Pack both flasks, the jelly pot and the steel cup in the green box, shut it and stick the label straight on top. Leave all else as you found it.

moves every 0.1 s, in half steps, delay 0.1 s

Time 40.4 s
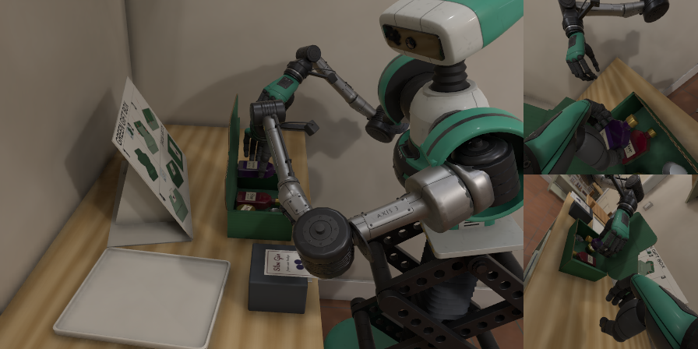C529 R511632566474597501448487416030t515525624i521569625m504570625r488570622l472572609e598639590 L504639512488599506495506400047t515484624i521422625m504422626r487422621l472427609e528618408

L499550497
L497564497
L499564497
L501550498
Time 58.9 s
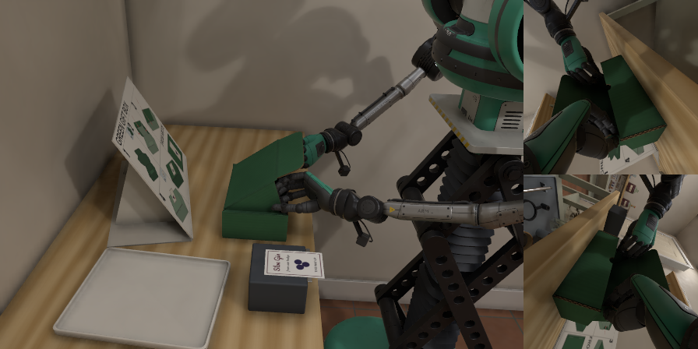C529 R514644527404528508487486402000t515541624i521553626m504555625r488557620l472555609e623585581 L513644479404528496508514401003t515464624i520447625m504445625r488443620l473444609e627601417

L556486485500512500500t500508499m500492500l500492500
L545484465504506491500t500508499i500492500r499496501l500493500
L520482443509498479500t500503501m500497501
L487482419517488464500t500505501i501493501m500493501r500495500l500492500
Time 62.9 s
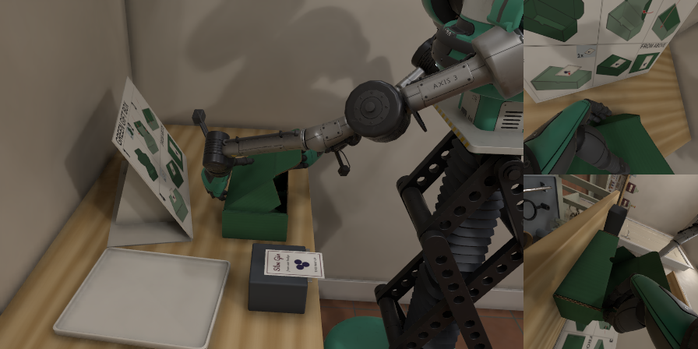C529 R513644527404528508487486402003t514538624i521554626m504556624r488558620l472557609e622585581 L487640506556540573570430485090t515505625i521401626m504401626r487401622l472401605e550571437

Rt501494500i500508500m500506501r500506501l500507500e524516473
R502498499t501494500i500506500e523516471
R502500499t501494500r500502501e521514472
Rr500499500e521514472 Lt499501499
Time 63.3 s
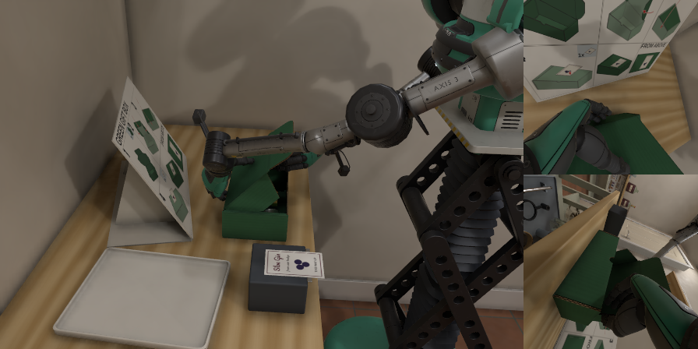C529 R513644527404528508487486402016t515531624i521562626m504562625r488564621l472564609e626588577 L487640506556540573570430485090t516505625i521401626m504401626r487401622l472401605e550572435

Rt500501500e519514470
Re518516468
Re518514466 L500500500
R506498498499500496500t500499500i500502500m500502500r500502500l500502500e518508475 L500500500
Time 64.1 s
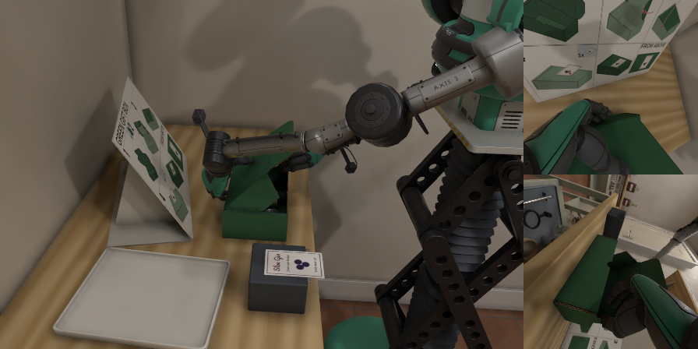C529 R518644525408537510484488402020t515529624i521564626m504564626r488565621l472567609e634590570 L487640506556539573570430485091t515506624i521401626m504401626r487401622l472401605e550572436

R560478461491524451500
R552476453487532450500
R547474450484536448500
R542472449482538449500
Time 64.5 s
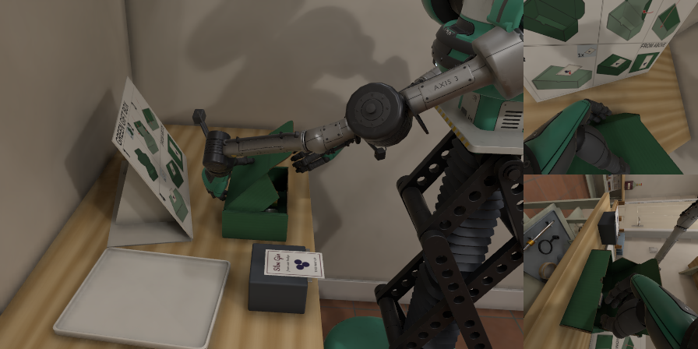C529 R531641518428566522463490408020t515529624i521564626m504564626r488565621l472567609e637583579 L487640506556539573570430485090t515506625i521401626m504401626r487401622l472401605e550572436

R542472449482538449500
R537470451481540451500
R527464454480542456500
R515456455480548464500
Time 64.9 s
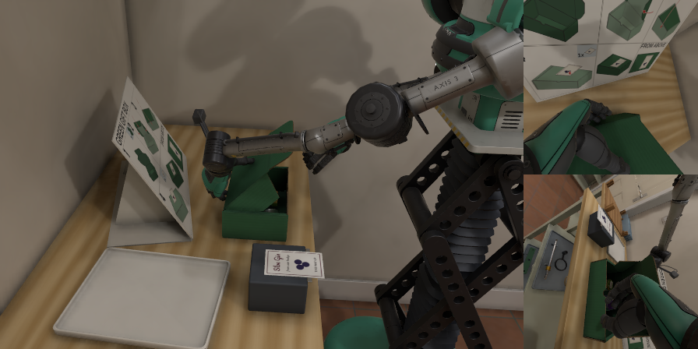C529 R540636508462589527437497423020t515529624i521564626m504564626r488565621l472567609e636589571 L487640506556539573570430485090t515506625i521401626m504401626r487401622l472401605e550572436

R503448456482554472500 Lt500500499
R493444458482558478500e472544387
R484440463483558482500e444536420
R476444473481558484500e419528453
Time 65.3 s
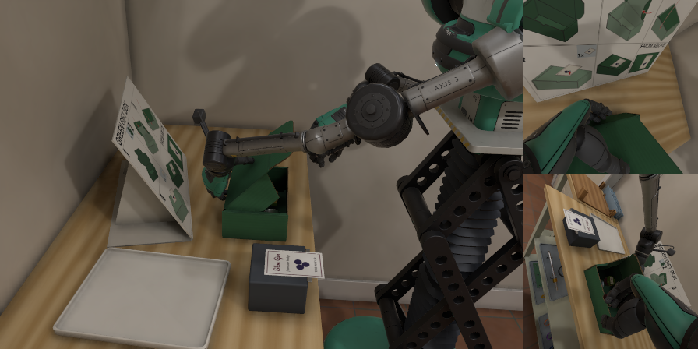C529 R542626499490597524413503451020t515529624i521564626m504564626r488565621l472567609e634598550 L487640506556539573570430485090t516505624i521401626m504401626r487401622l472401605e550572435

R470448487480556487500e411518476
R469460500479554485500e414512490
R468466511477548485500e425506497
R471474514480540489500e442500501 Lt499500501
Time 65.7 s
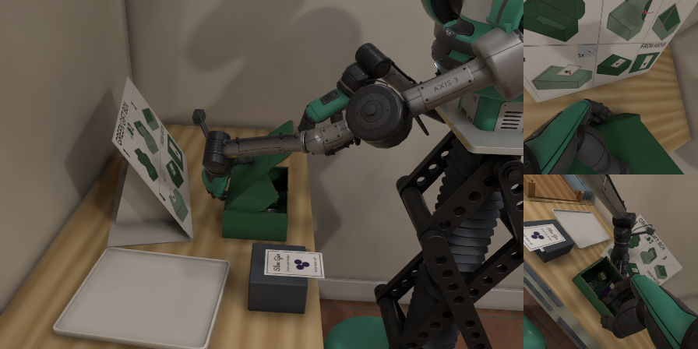C529 R536616497508599510401509487020t515529624i521564626m504564626r488565621l472567609e618603543 L487640506556539573570430485090t516506624i521401626m504401626r488400622l472401605e550572435

R479484514485528491500e462500504
R488492509490516494500e478498504
R495496505
R498498501500502500500
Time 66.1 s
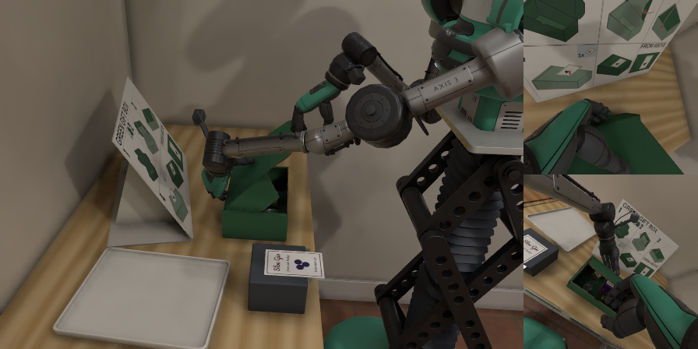C529 R532613498514599499401514504020t515529624i521564626m504564626r488565621l472567609e609603543 L487640506556539573569430485091t516506625i521401626m504401626r488400622l472401605e550572435

hold
Lt499499499
hold
R498500501 L502502501
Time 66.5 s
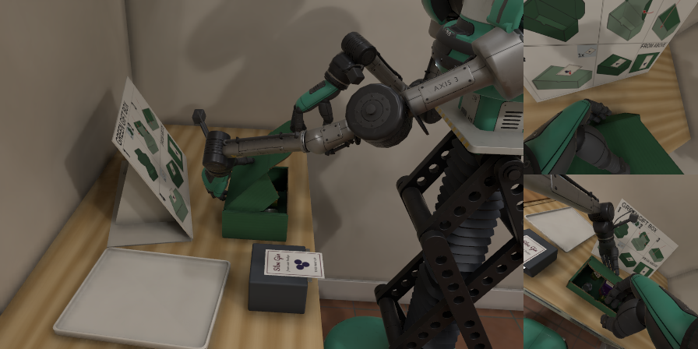C529 R532613498514599499401514504020t515529624i521564626m504564626r488565621l472567609e609603543 L487640506556539573569430485090t516506625i521401626m504401626r488400622l472401605e550572435

Re491498513 L504506501
R494500500e485496521
R494502500e483496521 Lt498499500
R492510500501500502500e496498516
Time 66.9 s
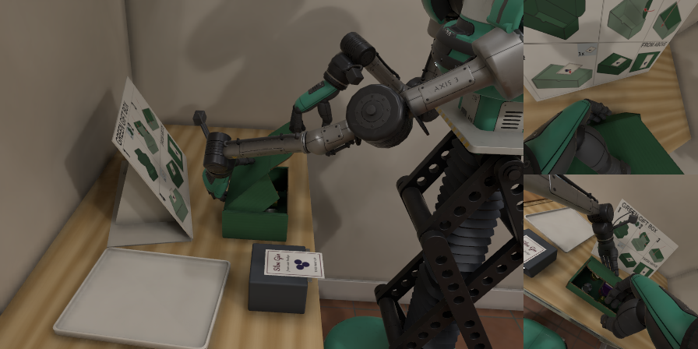C529 R532613498514599500401514504019t515529624i521564626m504563625r488565621l472567609e607602545 L487640506556539573569430485091t517506624i521401626m504401626r488400622l472401605e550572436

R494522500501500504500 L501502502
R502534499500500508500m500506501e537502507 Lt497498501
R510546499499500511500m500509502r499502501e555500512 Lr499501500
R513552501500498515500m500511503e559496521 Lt497500500r499502500l500501500
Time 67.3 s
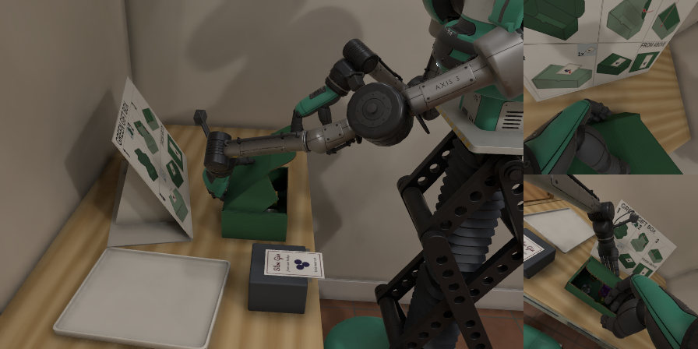C529 R532617498509600500401509505016t515529624i521564626m504556622r488562621l472567609e609602547 L487640506556540573570430485089t516505624i521401626m504401626r488398621l472400605e550572436

R509554502502498516500m500513504r499504501e551492528
R502554501502500516500m500515505 Lr499503500
R498554501501500518500m500515505 Lt498501500r499504501l499499500
R494552502500498523500m500516504r500503501 Lt497501500r499505501
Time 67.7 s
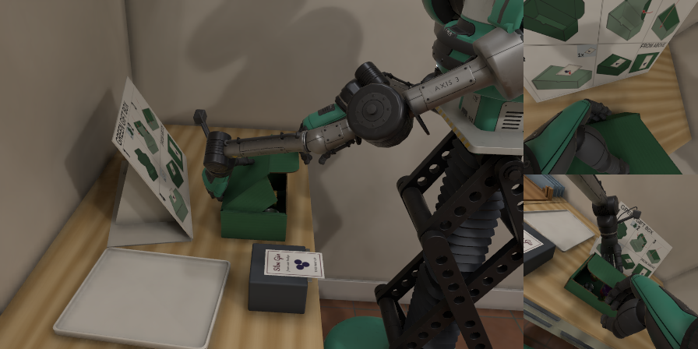C529 R534627498497600501400497505017t515529624i521564626m504559624r487565621l472567609e620601552 L487640506555540573570430485089t515504624i521401626m504401626r488398621l472399604e550572436

R490552501500498525500m500516504 Lt497502500l500501500
R486548502501500529500m500515503r500499500 Lr499506501l501503502
R482546503502500531500 Lt496502499
R480542501502500532500 Lt497498500i500501500r499503501l500496498
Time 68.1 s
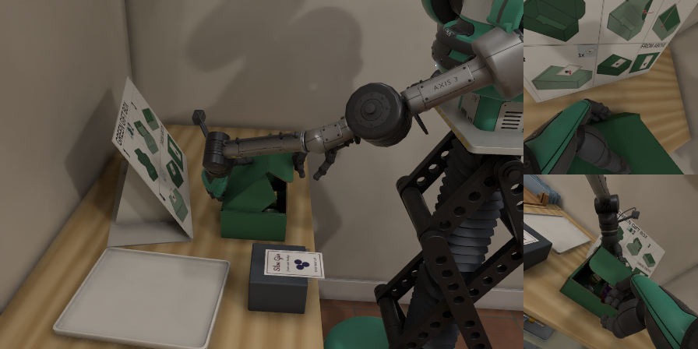C529 R532637498479598501402479505021t515529624i521564626m504566626r487566622l472567609e627599556 L487640506556539573570430485090t517506625i521401626m504401626r488399621l472400604e550572436

R476540502503500534500 Lt498493501i500503501m500501500r500503501l500497499
R471536501501498535500m500507501 Lr500502501
R469534502501498535500m499505500 Ll500499500
R471528501501498529500m500503500 Li500501500m500501500r500502501
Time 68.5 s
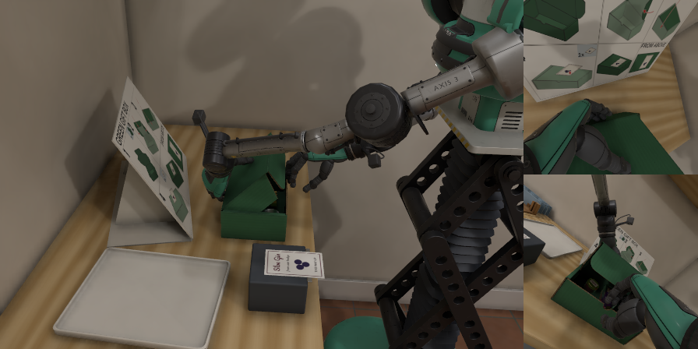C529 R527644499457590502410457504023t515529624i521564626m504570627r487565622l472567609e631598556 L487640506556539573569430485087t518504625i521403627m504402626r488398621l472397603e550572436

R480520501501500520500m500502500
R487510499501500512500m500499500 Lr499502500l500501501
Lt497495501r499501500
Rm500498500
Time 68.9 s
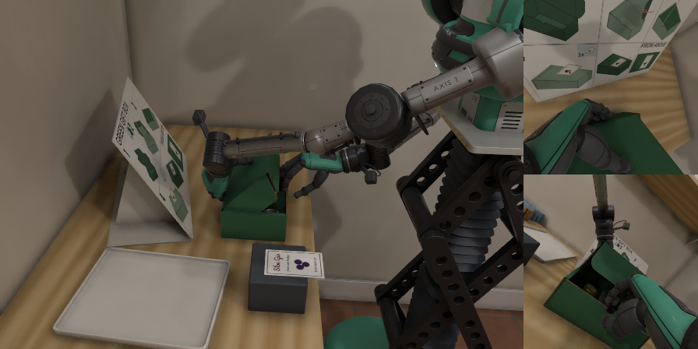C529 R523648499445583502417445504022t515529624i521564626m504569626r487565622l472567609e630599553 L487640506556539573569430485085t518503625i521404627m504402626r488398621l473398604e550572436

Rm500498500 Lr500502501l499499500
Rm500498500
Rm500498500
Lr499501500l500501501
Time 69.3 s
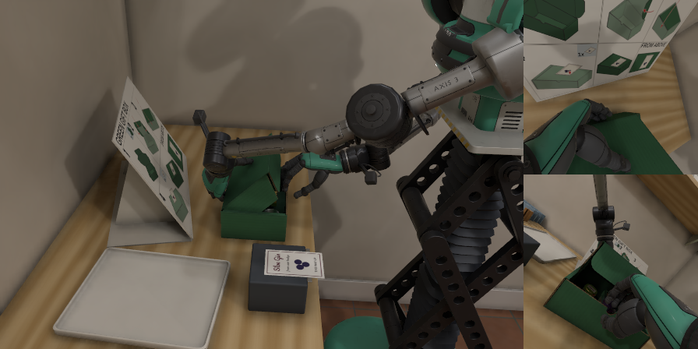C529 R523648498445583502417445504020t515529624i521564626m504566626r487565622l472567609e630599553 L487640506556539573570430485083t518501626i521404627m504402626r488398622l472398604e550572436

hold
Rm500500499
Lt497497500l500499500
R499498502501500504500m500501500 L502500501501502502500t497499500i500499500m500499500e497500490
R501496502501502510500 L503500503500504506500t497504499i500496499m500497499e498502486
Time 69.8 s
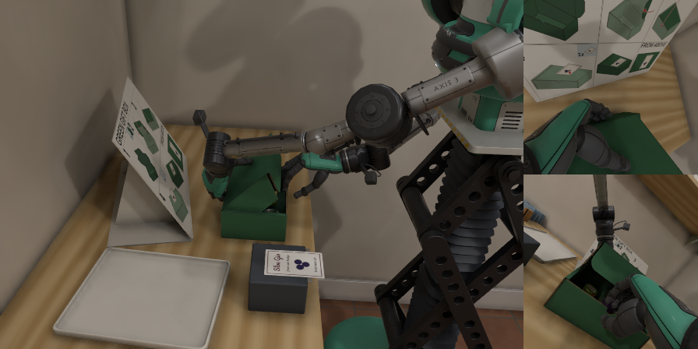C529 R523648498445583503417445504019t515529624i521564626m504563624r487565622l472567609e630599553 L487640506556539573570430485083t518501626i521404627m504402626r488398621l472399604e550572436

R501496502499502513500m500503501 L505500503499508513500t497507499i500495499m500496500r500500501
R500498500499500511500 L509502502498510515500t496507498
R498500501501500512500m500505501 L512504499499510519500t495507498r500499500
R498502501502500514500 L514508498499512521500t492506498
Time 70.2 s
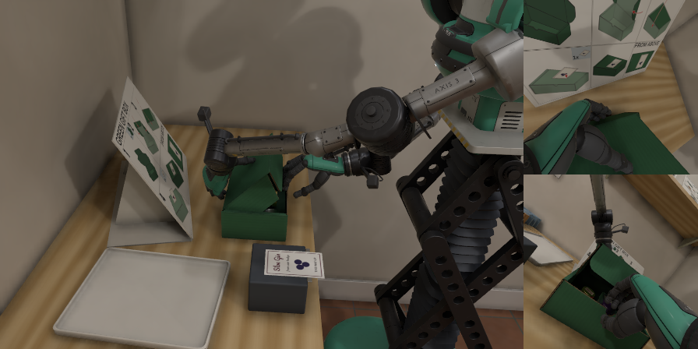C529 R523647499439579503421439504018t515529624i521564626m504561624r487565622l472567609e630599554 L488640506556544570574435482092t521506625i521398625m504398626r488398622l472400605e550573432

R500502500502500514500m499506502 L515508496498514523500
R500502500502500514500m499507502 L515510496498514523500t488504498
R500500500502500514500 L514508496497512521500t487503498e510514468
R501500498499500513500m500506502 L512508497497510521500t487502499e509510473
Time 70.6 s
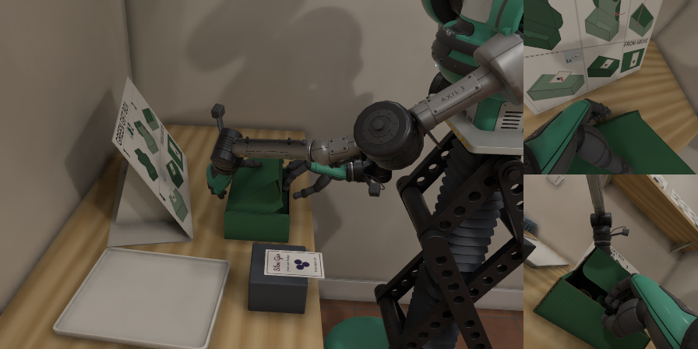C529 R523648499431572504428431503019t515529624i521564626m504563625r487565622l472567609e629599554 L490642506555553564581446476096t520510624i521398625m504398626r487397622l472400605e553577427

R501500498500500508500m500506502 L509508495497510521500t488501499e508510475
R501500498500500506500 L509510495497510521500t489499499
R504498499m500505501 L509510494497510519500
R505494503 L509510494497510519500t490497500
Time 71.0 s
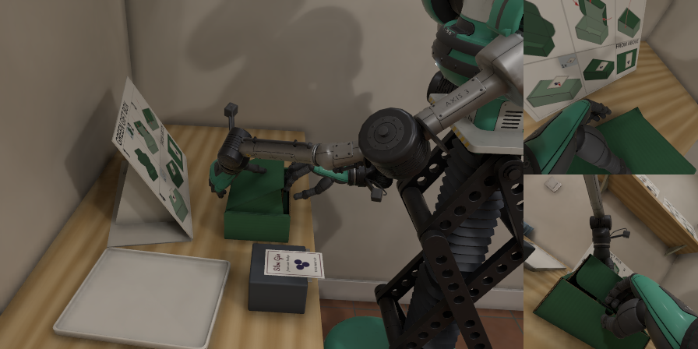C529 R524648499427568504432427504020t515529624i521564626m504564626r487565622l472567609e627599554 L492643506551561560585456472096t516512623i521398625m504398626r487397622l472400604e554579423

R506492513504496499500 L507512494498512523500t490497500
R505488528505494497500 L507514494496512526500t489496500
R509484549509490496500 L505516495495512526500
R511478565513488493500 L505516495495512526500t490497500
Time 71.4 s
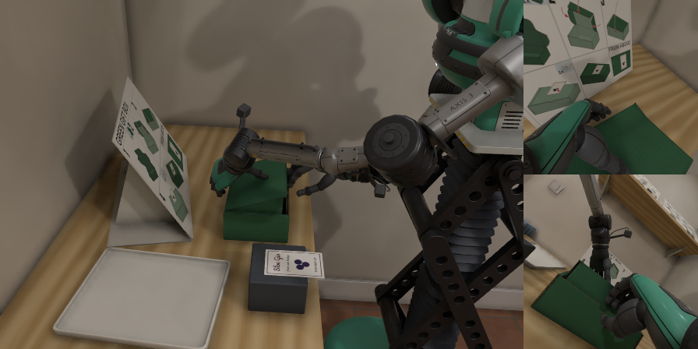C529 R526647502428569503431428500020t515529624i521564626m504564625r487565622l472567609e629597558 L493644505546570555589468467096t514509624i521398625m504398626r487397622l472400604e556580419

R511476574516484490500 L503516495495512526500t491496500
R507472575515482488500t500497500i500503500m500504500r500502500l500503500 L501512498495510526500
R496468578518478481500t500495500i500505500m500502499r500505500l500505500 L501510498494510524500t496496500
R483464577519474476500m500500499 L501510496495508522500t498496500
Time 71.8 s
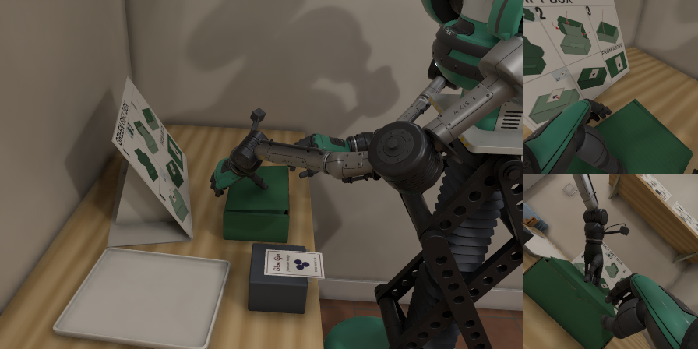C529 R527642517433574503427434484025t515528624i521566626m504570626r487566622l472568609e632589573 L493647505537579548590481462096t510509624i521398625m504398626r487397622l472400604e558582417

R474460573520472474500e455418603 L499508496498506515500t499497500
R474462565518472475500 L499506496498504509500
R478472549515478477500 Lt499497501
R486482533509486485500 Lt499497501
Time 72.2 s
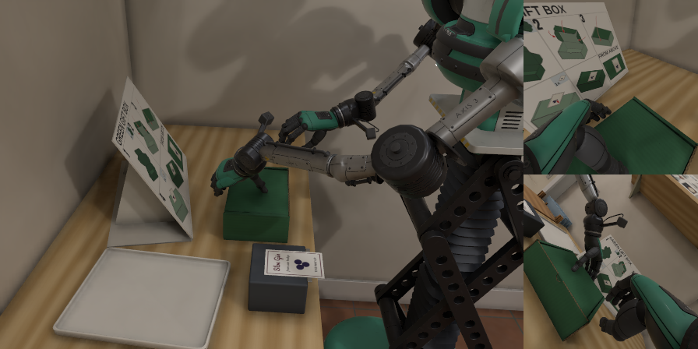C529 R523635531446584502422451461030t515524624i521569626m504570625r487570622l472572609e624573593 L493648504532583545590488459095t512509623i521398625m504398626r487397622l472400604e559583415

R494492516504494493500 L499502498501500502500
L499502498t499496501
Lt499496501
hold
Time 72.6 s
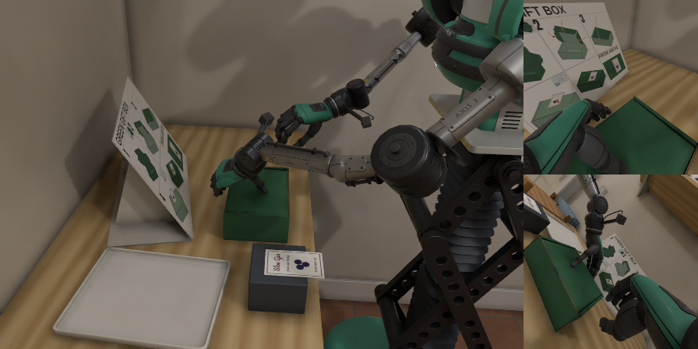C529 R522633534450586502422456456030t515524624i521569626m504570625r487570622l472572609e619566598 L493648504532583545590488459095t513508624i521398625m504398626r487397622l472400604e559583415

Lt500496501
R500500500
L499500498t500499500i500498499m500497499r500498500l500497498
L498492499t500499500
L498480501m500498500
L494460502t501501500i500499500
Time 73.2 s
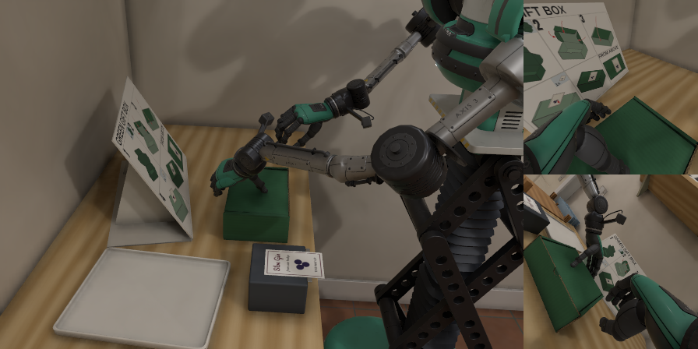C529 R522633534450586502422456457030t515524624i521569626m504570625r487570622l472572609e619566598 L493648504532583545590488458096t514508624i521397625m504396625r487396622l473400604e559583415

R498500501 L498450494501498504500t501496501i500505501m500504501r500503500l499504502
R491498498503496495500 L522458467504494522500t501490501i500512501m500510500r500508500l499508504
R480498495506490490500 L553476436506490540500t501487500i500513500m500511499r500512500l499512504
R465494493508482483500 L577490415509488549500t500490500i500511500m500511500r500512500l500512502
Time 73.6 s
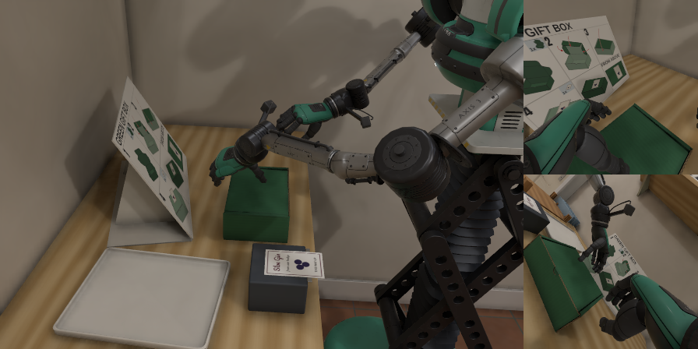C529 R521634534451587502421457456030t515524624i521569626m504570625r487570622l472572609e618565599 L493640502526585546592494460087t515503625i521403626m504400626r487399622l473405607e560583408

R454494491511476480500 L584494410512488553500t500491499i500511500m500512500r500512500l500511501
R448492493511474478500 L582498412511490551500t500489500i500512500m500512500r500512500l500512500
R451494494511474478500 L578500419509490549500t500488500i500511500m500512500r500512500l500511500
R453492494509476479500 L575500422508490547500t500489500i500512500m500512500r500512500l500511500
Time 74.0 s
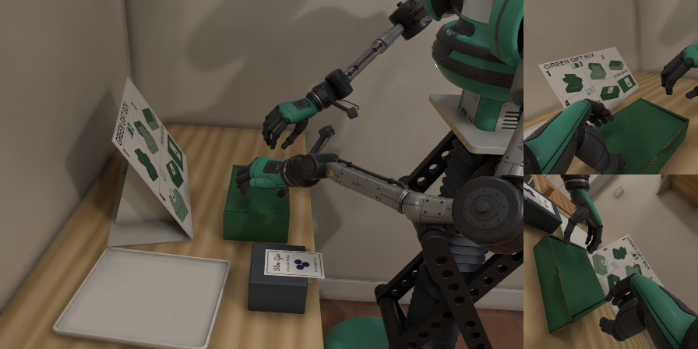C529 R513633532462592503424470442030t515524624i521569626m504570625r487570622l472572609e604561601 L508638485491585553591528469058t515490624i521418626m504415625r487415622l473421609e587590387

R452492492509476481500 L575502422508490547500t500491500i500512500m500512500r500512500l500504500
R452492492511476478500 L575504418511490549500t500491500i500508500m500512500r500512500l500505500
R448492491513474478500 L578508411509488551500t500491500i500506500m500505500r500505500
R446492490512474476500 L578514405510486553500t500496500m500505500r500505500
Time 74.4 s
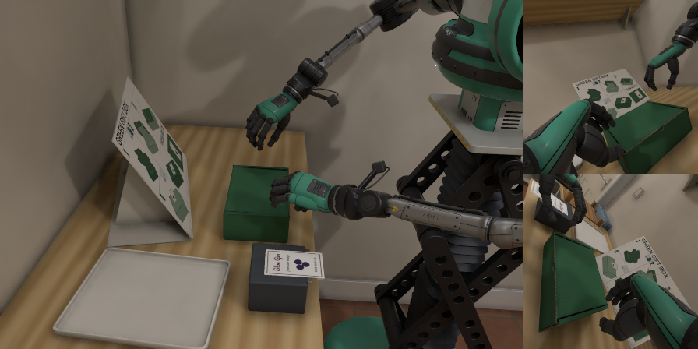C529 R504633531475597505432486428030t515524624i521569626m504570625r487570622l472572609e589556599 L521636470461573556578559478031t515477625i521432626m504431625r487430622l473430609e622592388

R446494490510472477500 L574522404510486553500t500500499m500501500
R446494490510472477500 L566528404511486555500t500495499i500504499m500503500
R446494490512472476500 L557536404511486555500t500498500i500501500
R449492487511474478500 L548540407510486553500t500496499i500502499
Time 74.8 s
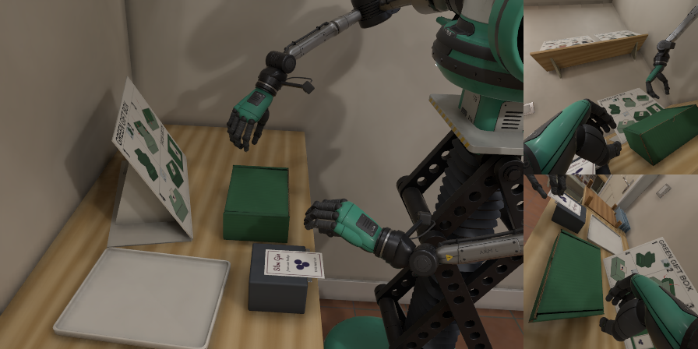C529 R494632530489599510446502416030t515524624i521569626m504570625r487570622l472572609e574554592 L535638451432549555552584489022t515472624i521436625m504435625r487435622l473433609e644590401

R456494489509478481500e436496447 L537544414510486547500t500501500i500498500
R464498491509482485500e448496452 L527538431508488539500
R474498496506488490500 L517528454505492528500t500501501
R487500497503492495500 L509516473502496516500
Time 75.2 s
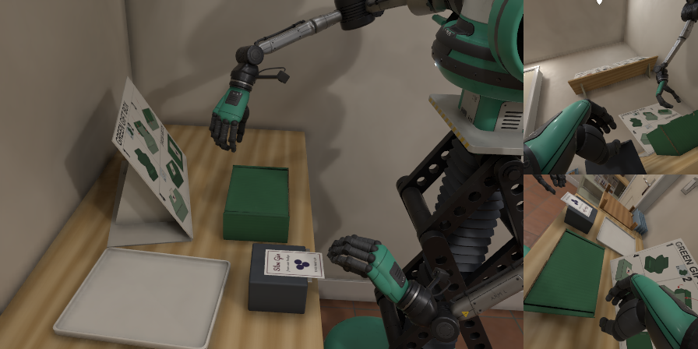C529 R485631527501599516462515409030t515524624i521569626m504570625r487570622l472572609e561554581 L543645434416521550523597497019t515470624i521436625m504436625r487435622l473433609e637595407

L505508488502498506500
R500498500
hold
hold
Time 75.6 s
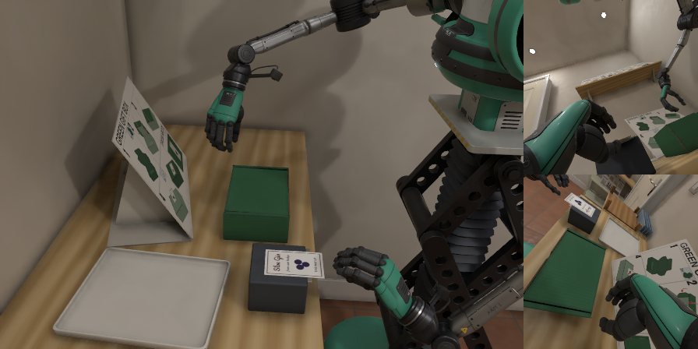C529 R484631527503598517465517408030t515524624i521569626m504570625r487570622l472572609e559554578 L544647431414514548516599499020t515471625i521435625m504436625r487435622l473433609e633597408

L494500502
L486502502
L474504503500498500500
L468506502e470508496
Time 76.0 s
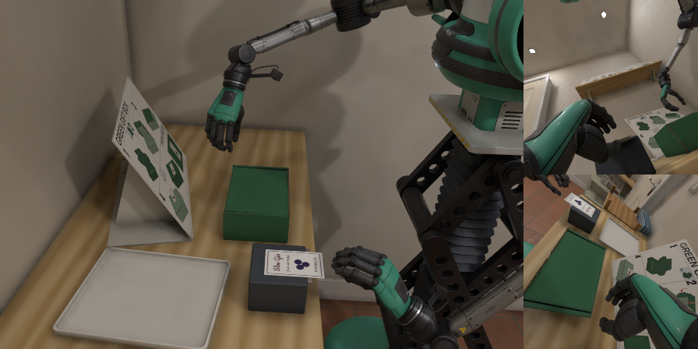C529 R484631527502598517465517408030t515524624i521569626m504570625r487570622l472572609e559554579 L543647431414514548516599499020t515470625i521435625m504436625r487435622l473433609e632598408

L462504504e465508493
L463504502t500497500i500502500m500503500r500503500l500503500
L471504501t500494500i500504500m500505500r500505500l500505500
L480502501i500504500m500505500r500505500l500505500
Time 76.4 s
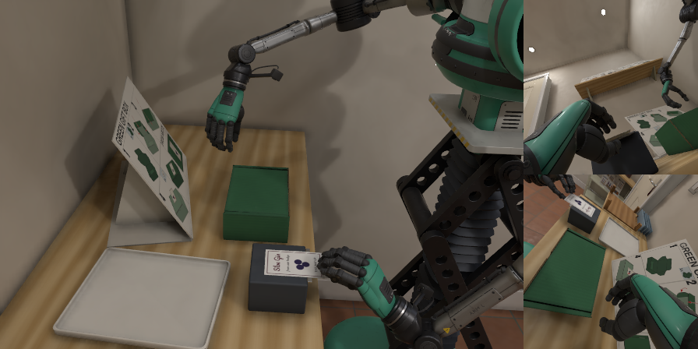C529 R484631527502598517465517408030t515524624i521569626m504570625r487570622l472572609e559554578 L535648431413514548516599499019t515470625i521436625m504437625r487436622l473434609e626599407

Lt500495500i500504500m500505500r500506500l500505500
Lt500495500i500504500m500505500r500506500l500505500
L502500499t500495500i500505500m500505500r500506500l500505500
Lt500495500i500505500m500506500r500506500l500506500
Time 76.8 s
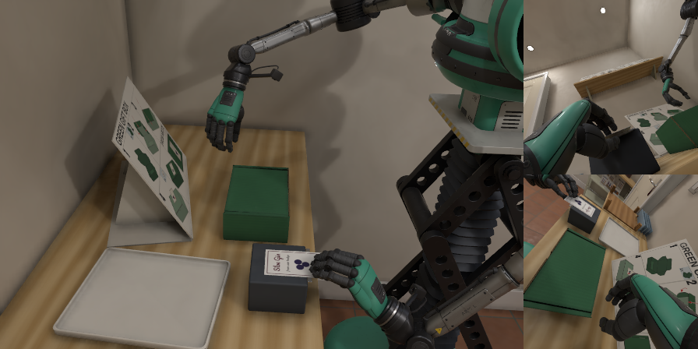C529 R484631527502598517465517408030t515524624i521569626m504570625r487570622l472572609e559554578 L533649431413514548516599499006t515463625i521441625m504443626r487443622l473440609e624600407

Lt500495500i500505500m500501500r500501499l500505500
Li500505500
Lt500496498i500501499m501503498r501503499l500504500
Lt500492497i500502498m501505498r501502499e496500491
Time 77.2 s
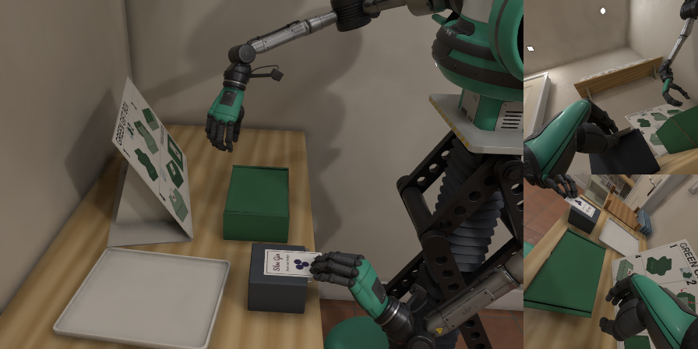C529 R484631527502599517465517408030t515524624i521569626m504570625r487570622l472572609e559554578 L533649431413514548516599499000t515460625i521446626m503444626r487444622l473446609e624600407

Lt501488495i499504498m500506498r500503499e491496475
L499500498t501487495i499505498e486492462
L499500498500500500500e482490457
Le479490458
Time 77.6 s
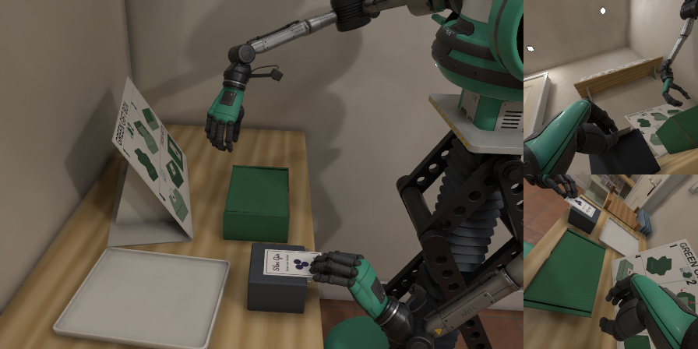C529 R484631527502599517465517408030t515524624i521569626m504570625r487570622l472572609e559554578 L533649431413514548516599499000t515458624i521446625m503445626r487445622l473449610e622599403

Lt501489496r501503499e475490459
Lm501506497e473488462
Le470488466
Le469488469
